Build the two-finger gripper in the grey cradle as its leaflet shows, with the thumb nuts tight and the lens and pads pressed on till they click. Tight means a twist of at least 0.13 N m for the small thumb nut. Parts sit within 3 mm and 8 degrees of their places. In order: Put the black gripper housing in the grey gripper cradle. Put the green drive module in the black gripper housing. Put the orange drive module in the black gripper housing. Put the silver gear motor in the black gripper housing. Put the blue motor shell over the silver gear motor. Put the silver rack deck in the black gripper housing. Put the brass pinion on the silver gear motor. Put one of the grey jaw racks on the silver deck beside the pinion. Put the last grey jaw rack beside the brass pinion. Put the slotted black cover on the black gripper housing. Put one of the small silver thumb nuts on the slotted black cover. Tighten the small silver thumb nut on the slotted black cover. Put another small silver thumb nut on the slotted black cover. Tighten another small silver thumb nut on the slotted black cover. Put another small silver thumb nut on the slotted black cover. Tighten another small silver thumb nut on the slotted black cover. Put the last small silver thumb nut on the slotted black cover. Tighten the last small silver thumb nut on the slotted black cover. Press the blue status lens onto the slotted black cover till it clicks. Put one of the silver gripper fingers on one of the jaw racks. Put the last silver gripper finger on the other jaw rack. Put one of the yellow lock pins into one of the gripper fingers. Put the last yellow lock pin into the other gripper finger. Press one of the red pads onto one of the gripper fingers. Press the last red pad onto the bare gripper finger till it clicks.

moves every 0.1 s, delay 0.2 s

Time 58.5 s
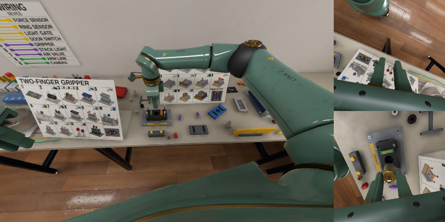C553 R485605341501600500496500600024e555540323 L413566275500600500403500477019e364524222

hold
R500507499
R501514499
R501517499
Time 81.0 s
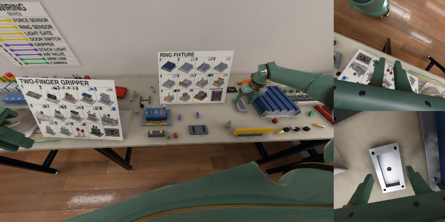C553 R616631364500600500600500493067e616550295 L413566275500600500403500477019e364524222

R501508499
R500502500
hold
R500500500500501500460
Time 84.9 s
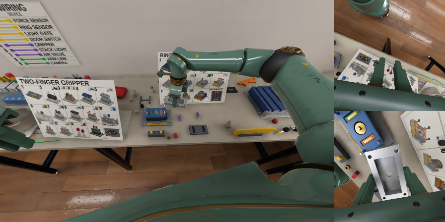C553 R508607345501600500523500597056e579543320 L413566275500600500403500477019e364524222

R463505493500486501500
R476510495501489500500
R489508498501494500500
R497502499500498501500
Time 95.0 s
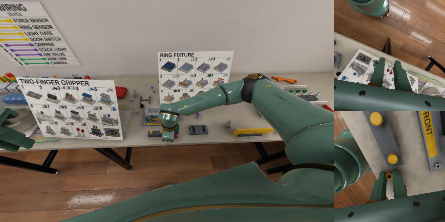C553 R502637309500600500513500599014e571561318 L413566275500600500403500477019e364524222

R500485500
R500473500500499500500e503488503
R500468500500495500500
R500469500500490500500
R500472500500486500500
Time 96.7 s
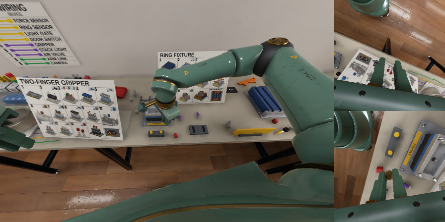C553 R498607316500600500441500581014e569538322 L413566275500600500403500477019e364524222

R490500518500482500500
R490500518501482500500
R490499519501482501500
R490499519500482501500
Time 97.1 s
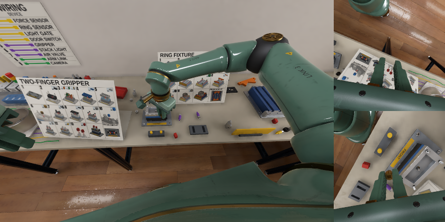C553 R494607324500600499422501562014e564536323 L413566275500600500403500477019e364524222

R491500519500482500500
R491500518501482500500
R490500518501482500500
R492503515500482500500
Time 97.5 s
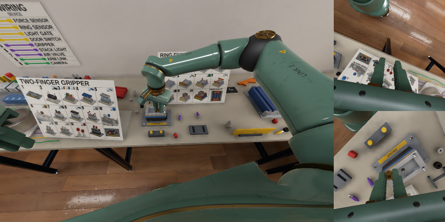C553 R489608333500600499408500538014e559534323 L413566275500600500403500477019e364524222

R494507512500482500500
R496511508501483500500
R498513504501484500500
R499509502500490500500
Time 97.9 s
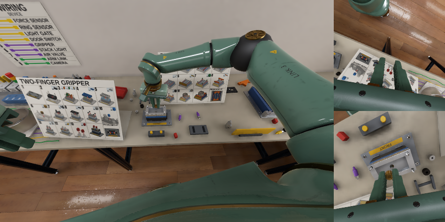C553 R486609340500600499401500512014e554535323 L413566275500600500403500477019e364524222

hold
hold
hold
R500507499500499500500
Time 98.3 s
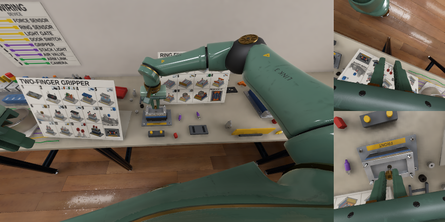C553 R485613341500600500400500496014e552537323 L413566275500600500403500477019e364524222

R500514499500498500500
R500511499
hold
hold
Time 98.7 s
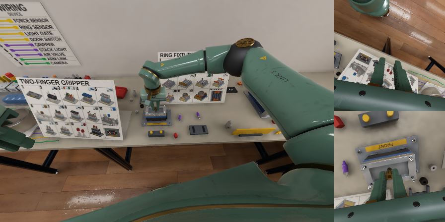C553 R485617341500600499400500495014e551539323 L413566275500600500403500477019e364524222

hold
R500500500
R500502500
R500503499
R501503499
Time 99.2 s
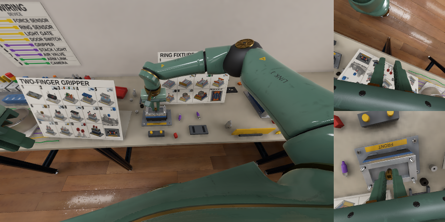C553 R485617341500600500400500495014e551539323 L413566275500600500403500477019e364524222

R501503500
R500503500
R500505499
R500505500
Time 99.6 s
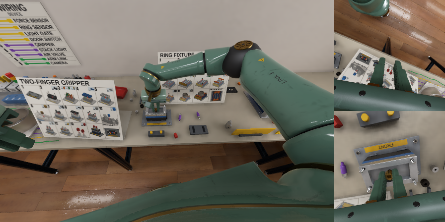C553 R485619341500600500400500495014e551540323 L413566275500600500403500477019e364524222

R500504500
R500504499
R501504499
hold
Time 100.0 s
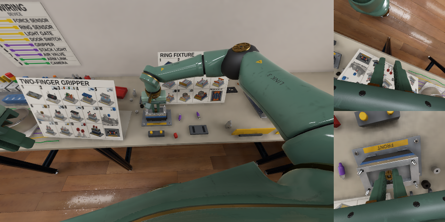C553 R485621341500600500400500495014e551541322 L413566275500600500403500477019e364524222

R501504499500500500500
hold
hold
R500500500
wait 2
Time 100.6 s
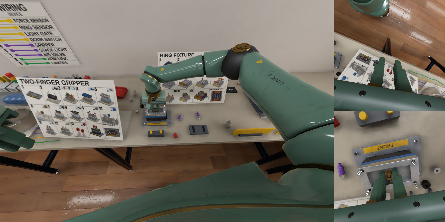C553 R485621341500600500400500495014e551541323 L413567275500600500403500477019e364524222

hold
R500500500500500500514 L500496500500500500507
R500498500500500500510 L500494500501501500500
R501491499 L500496500
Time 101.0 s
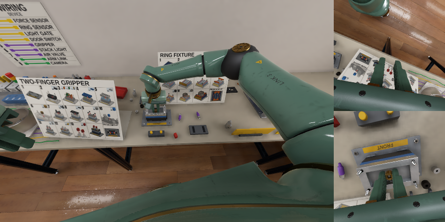C553 R485621341500600500400500495014e551541323 L413566275500600500403500477023e364524222

R502482498
R504474498
R508470496
R520469491500501500500
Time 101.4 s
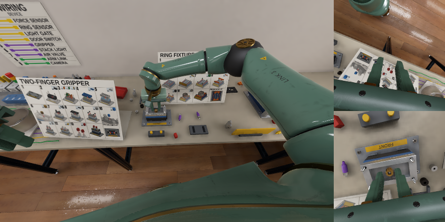C553 R485617341500600500400500495024e552539323 L413565275500600501403500478026e364524222

R533469485500502500500 L501499499
R540471482499503500500
R542473481
R542474480499502499500
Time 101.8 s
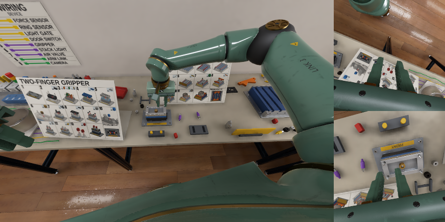C553 R496602336500600501400500496024e563530322 L413565275500600501403500478026e364524222

R543474480499502499500
R543475480499502500500
R543475480499502500500
R543474481499502499500
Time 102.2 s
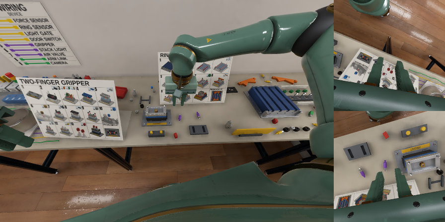C553 R514591328499600501400499500024e583522317 L413565275500600501403500478026e364524222

R542474481499502499500
R542474480499502499500
R542474480499502499500
R542475482500502499500
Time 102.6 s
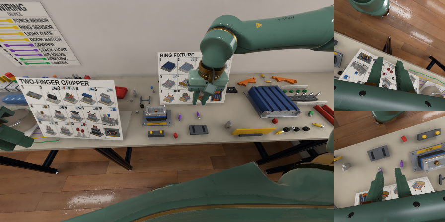C553 R533580319499600500400499503024e602517306 L413565275500600501403500478026e364524222

R539477483500502499500
R532481486499502499500
R524485489
R514492494
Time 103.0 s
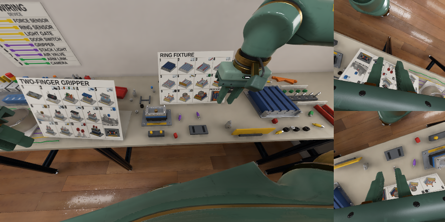C553 R550569311499600501400499506024e618518291 L413565275500600501403500478026e364524222

hold
hold
hold
B500500499
